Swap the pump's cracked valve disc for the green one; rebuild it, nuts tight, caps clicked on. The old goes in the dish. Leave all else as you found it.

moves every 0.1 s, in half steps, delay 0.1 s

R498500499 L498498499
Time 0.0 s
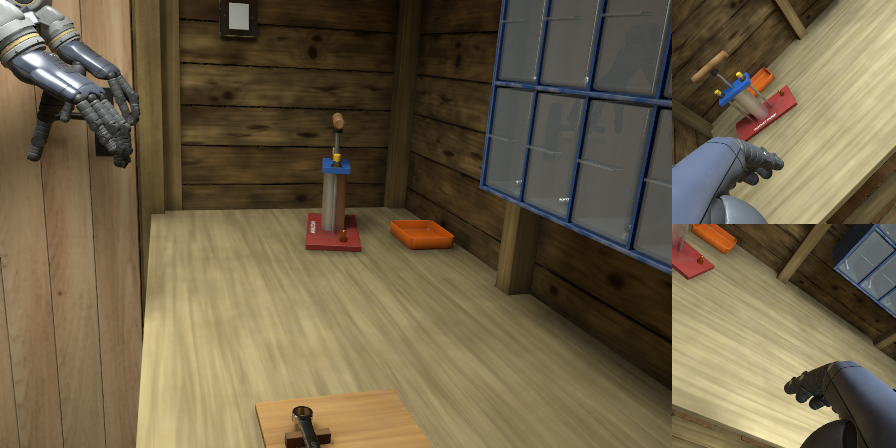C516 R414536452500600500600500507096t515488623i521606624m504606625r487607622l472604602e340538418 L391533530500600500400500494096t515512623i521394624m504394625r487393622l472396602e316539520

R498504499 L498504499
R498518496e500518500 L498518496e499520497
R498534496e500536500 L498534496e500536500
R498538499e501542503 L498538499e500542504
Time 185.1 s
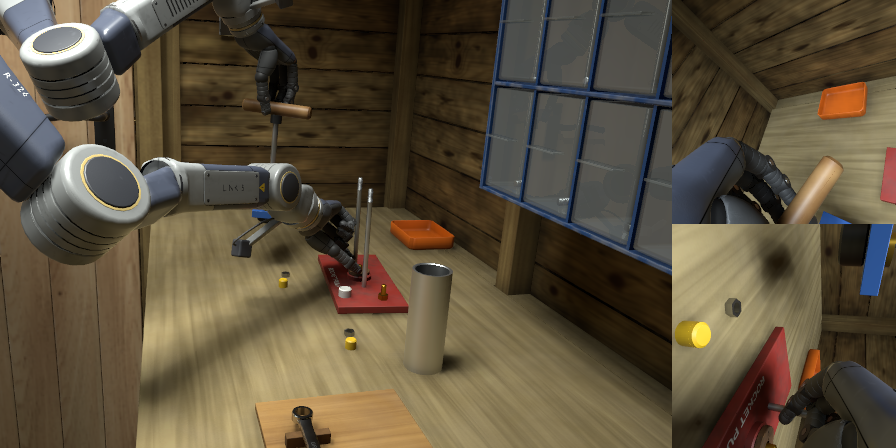C516 R512583486573567511486500599023t515520624i515574626m506543574r490540566l479539560e441536389 L475522510500600500441500419019t516475625i522436624m505446626r487446622l472443609e419508435

R504508500
hold
hold
Rt500504500i500495500
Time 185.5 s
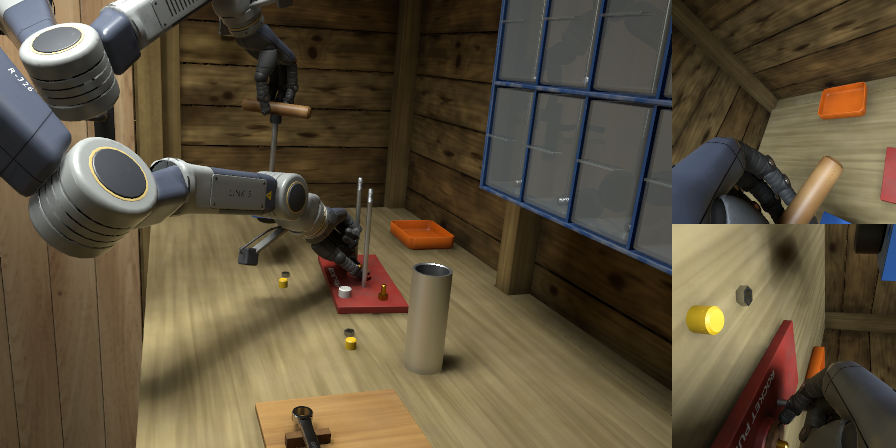C516 R513585486574567511486500599023t515520624i515574626m506543574r490540566l479539560e442535390 L475521510500600500441500419019t516475625i522436624m505446626r487446622l472443609e419508435

Rt500505500i500494500
Rt500505500i500494500
Rt500501500i500497499
Rt500506499i501493498m500500499r500500499l500500499
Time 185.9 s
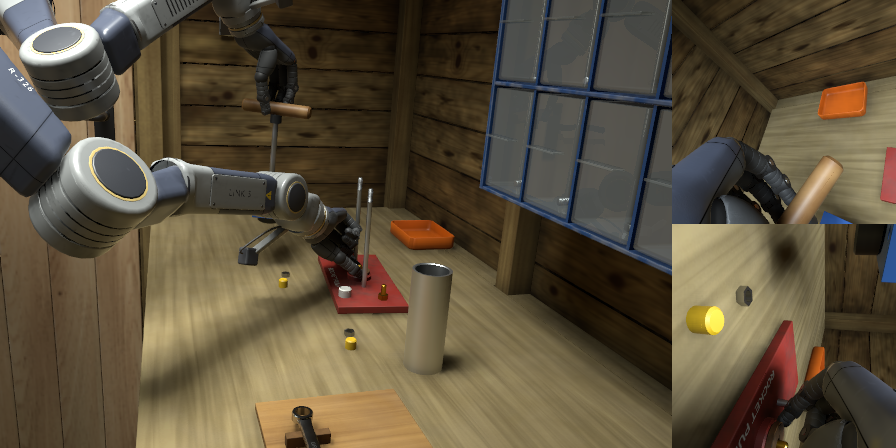C516 R513585486574567511486500599020t515523625i515571626m506543574r490540566l479539560e442535390 L475521510500600500441500419019t516475625i522436624m505446626r487446622l472443609e419508435

Rt500509498i501490497m500500497r500500497l501500497 Lt500487497i499500500
Ri501491498
Rt501510498m500500497r500500497
Rm500500497r500500497l501500497
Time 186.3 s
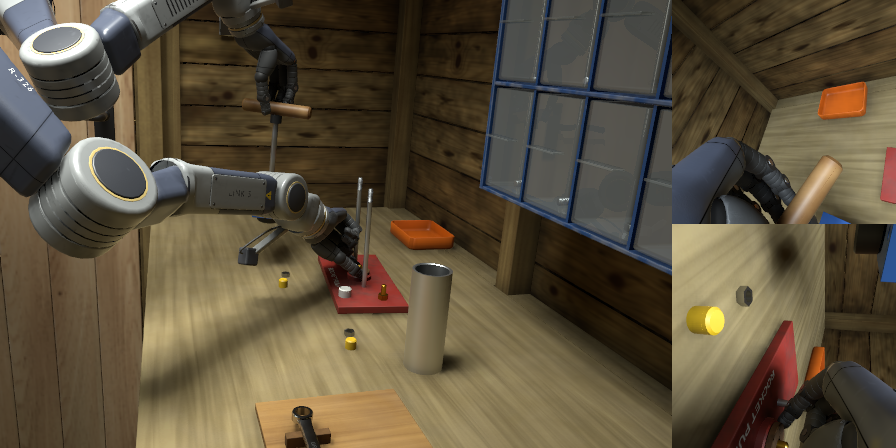C516 R513585486574567511486500599019t515523624i515569625m506543571r490540563l479539557e442535390 L475521510500600500441500419019t516475625i521436625m505446626r487446622l472443609e419508435

Rt501509498m500500497
Rm500500497r500500497
R496496500m500500497r500500497l500500498
R496490500
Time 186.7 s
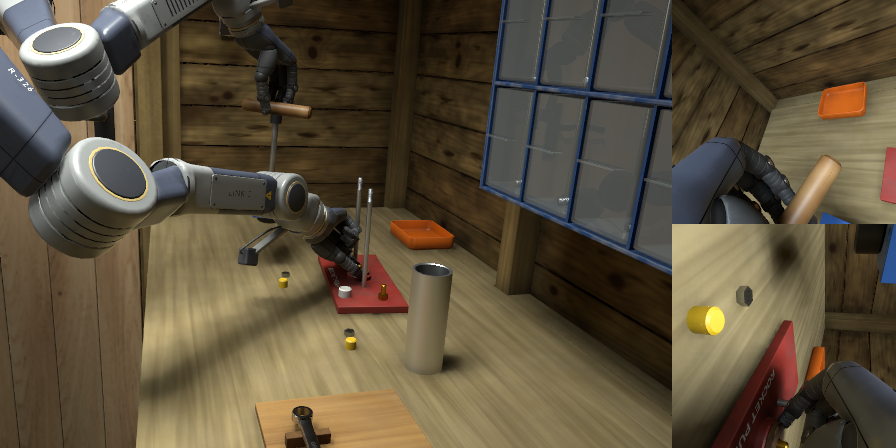C516 R513585486574567511486500599019t515523624i515569625m506543568r491540560l480539555e442535389 L475521510500600500441500419019t516475625i521436625m505446626r487446622l472443609e419508435

R498482500m500500497r499501498l500501498
R498478500
R494478498
R486480496m500501498r500501499l500501499
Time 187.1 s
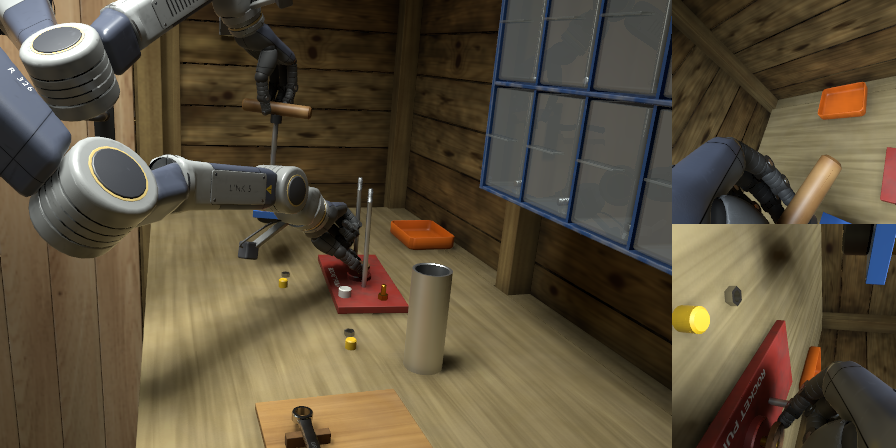C516 R513581486574567511486500599019t515523624i515569625m506543564r490540558l479540552e442535388 L475521510500600500441500419019t516475625i521436625m505446626r487446622l472443609e419508435

R474480491
R455484482
R439488472m500501500r500501499l500501499
R435496462
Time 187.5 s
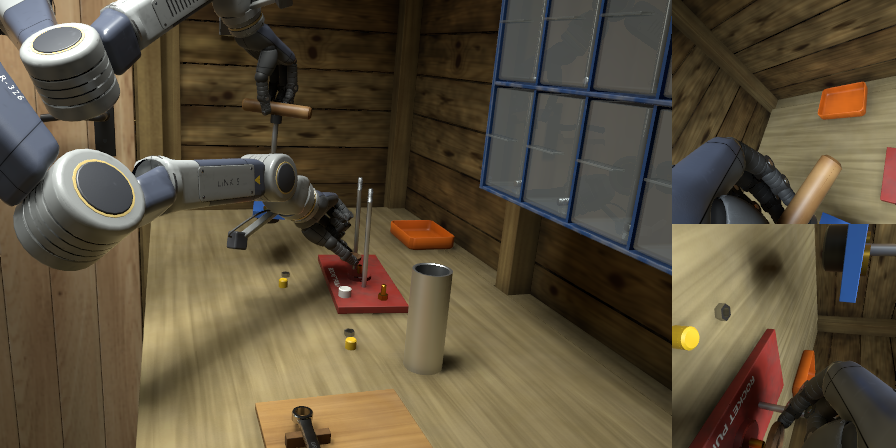C516 R506578483574567511486500599019t515523624i515569625m506544563r490541557l479541552e435541383 L475522510500600500441500419019t516475625i521436625m505446626r487446622l472443609e419508435

R440504454
R444510448r499502499
R444514446
R446516448 Lt498488497i501502500
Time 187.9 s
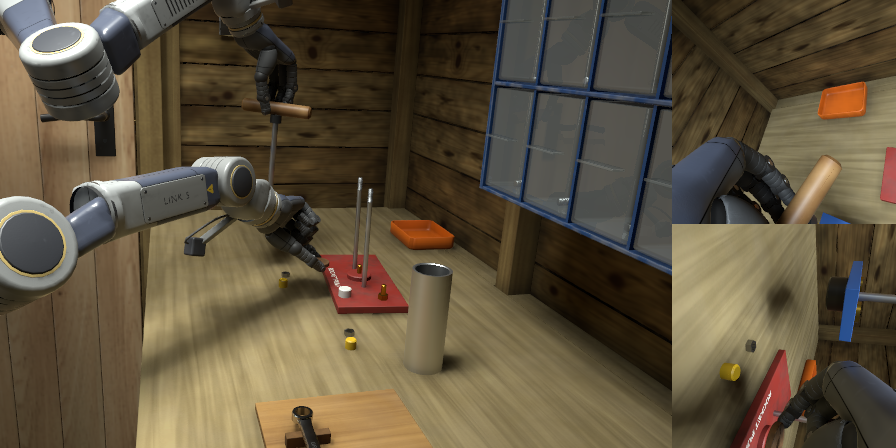C516 R493579473574567511486499599019t515523624i515569625m506545563r490543556l478542551e420549373 L475521510500600500441500419019t517475625i521436625m505446626r487446622l472443609e419508435

R450518452
R463530467
R481540483e466508495
R492536494e490502496
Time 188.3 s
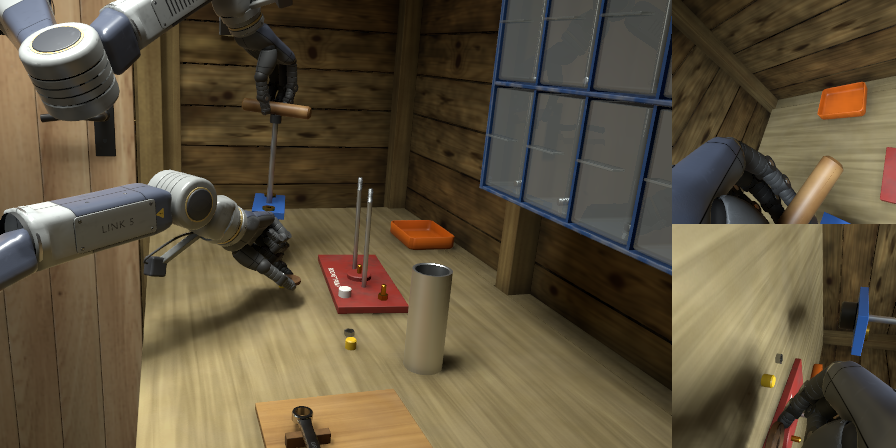C516 R484584464574567511486499599019t515523624i515569625m506545563r490543556l478542551e406554370 L474521510500600500441500419019t516475625i522437625m505446626r487446622l472443609e419508435

R498524498e498500498
R498512500e502500500
Re502498500
hold
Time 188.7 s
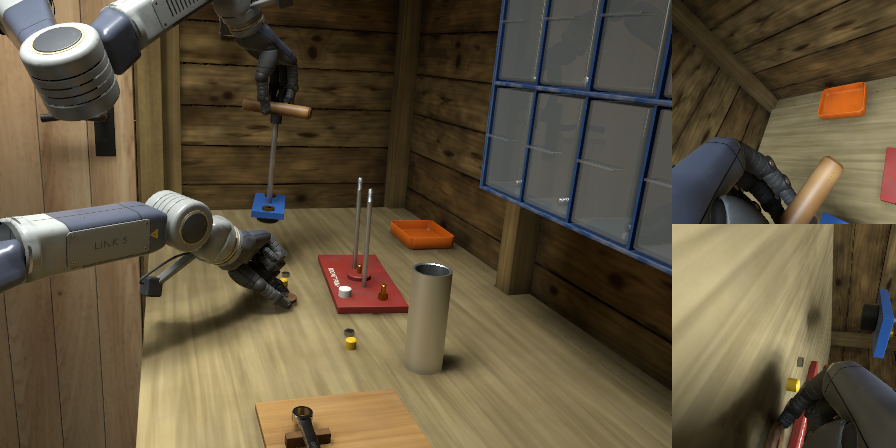C516 R484589463574567511486500599019t515523624i515569625m506545563r490543556l478542551e406554370 L475522510500600500441500419019t516475625i522437625m505446626r487446622l472443609e419508435

hold
hold
hold
hold
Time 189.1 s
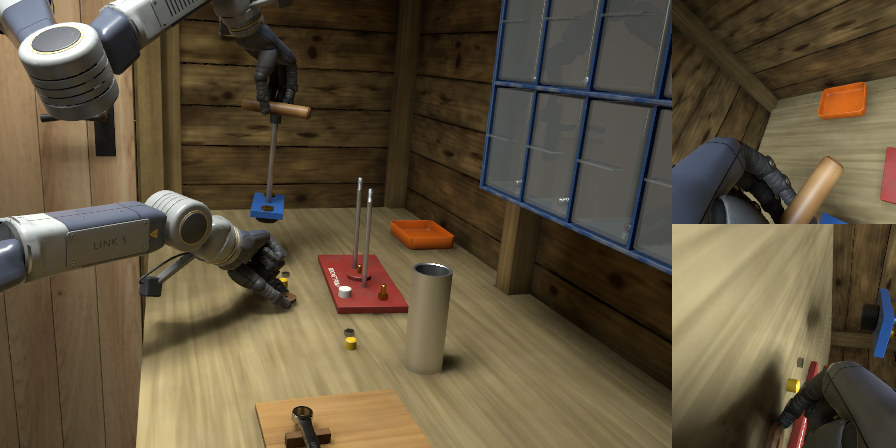C516 R483589463574567511486500599019t515523624i515569625m506545563r490543556l478542551e406554370 L475521510500600500441500419019t516475625i522437625m505446626r487446622l472443609e419508435

Rt500505499i500495499
Rt500501500i500499500
Rt500499500i500501500
Rt500497500i500503500
